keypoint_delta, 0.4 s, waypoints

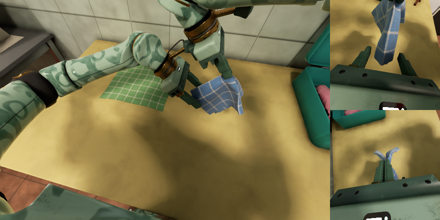R 160 255 297, 62 77 -15, -23 0 -97, 2. L 104 348 302, 75 63 -20, -25 0 -97, 70. Base. Head 15 55. Camera 1245, 0 82 57, 100 0 0

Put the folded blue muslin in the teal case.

R500500500499499496501499505 L503502498500499500500499500 B500500500 E499500
